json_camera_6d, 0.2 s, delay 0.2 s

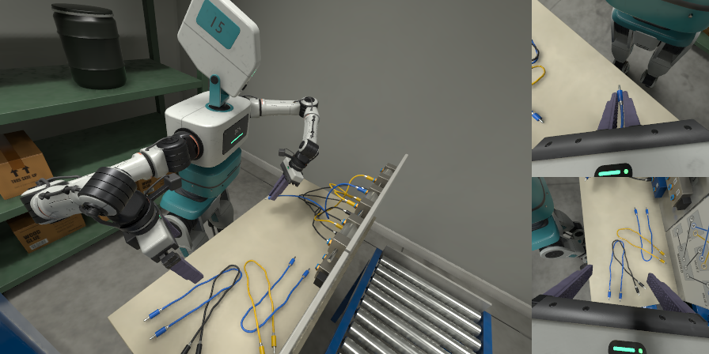R -193 182 574, 20 62 76, 59 55 -60, 128. L 30 81 1048, -52 73 44, -20 -60 77, 12. Base. Camera 764, 14 -80 -59
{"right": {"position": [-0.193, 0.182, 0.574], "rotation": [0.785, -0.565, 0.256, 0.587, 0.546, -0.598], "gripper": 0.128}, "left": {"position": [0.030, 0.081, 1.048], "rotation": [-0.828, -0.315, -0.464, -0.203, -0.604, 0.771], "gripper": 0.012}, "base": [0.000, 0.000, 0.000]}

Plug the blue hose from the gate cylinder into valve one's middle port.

{"right": {"position": [-0.193, 0.182, 0.574], "rotation": [0.785, -0.564, 0.256, 0.587, 0.545, -0.598], "gripper": 0.128}, "left": {"position": [0.096, 0.047, 1.037], "rotation": [-0.609, -0.081, -0.789, -0.647, -0.524, 0.554], "gripper": 0.000}, "base": [0.000, 0.000, 0.000]}
